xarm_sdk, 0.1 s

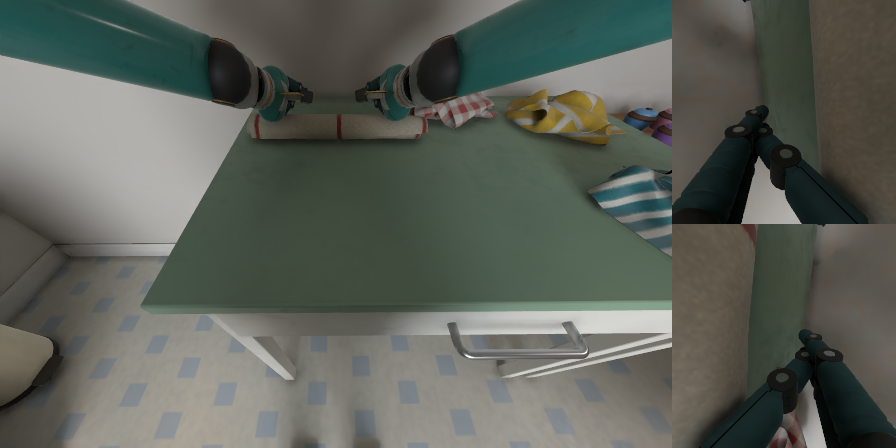R 725 -82 835, 82 27 -50, 47 16 87, 0, tips 0 31 137, 12 25 158, -12 26 158. L 725 86 835, 83 -27 -49, -46 16 -87, 0, tips 0 -31 137, 12 -26 158, -12 -24 157. Base. Head 0 49. Camera 185 0 1042, 66 0 -75, 0 -100 0
right.set_servo_cartesian([724.5, -81.8, 835.4, 119.9, 0.2, 108.3])
right.set_gripper_position(0)
right.move_thumb(0.0, 31.2, 137.2)
right.move_index(11.5, 25.4, 157.5)
right.move_middle(-11.5, 25.6, 157.5)
left.set_servo_cartesian([724.6, 86.1, 835.1, -119.2, 0.6, -108.2])
left.set_gripper_position(0)
left.move_thumb(0.0, -31.2, 137.2)
left.move_index(11.5, -26.1, 157.6)
left.move_middle(-11.5, -24.4, 157.4)
base.move(0.0, 0.0, 0.0)
head.move(-0.1, 48.8)

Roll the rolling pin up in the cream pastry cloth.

right.set_servo_cartesian([733.6, -80.8, 832.5, 119.0, 0.3, 108.3])
right.move_thumb(0.0, 59.2, 104.2)
right.move_index(11.5, 14.3, 156.3)
right.move_middle(-11.5, 14.1, 156.3)
left.set_servo_cartesian([733.6, 87.1, 833.2, -118.6, 0.6, -108.3])
left.move_thumb(0.0, -60.6, 103.6)
left.move_index(11.5, -13.1, 155.9)
left.move_middle(-11.5, -8.5, 154.9)
base.move(0.1, 0.0, 0.0)
head.move(-0.3, 48.7)
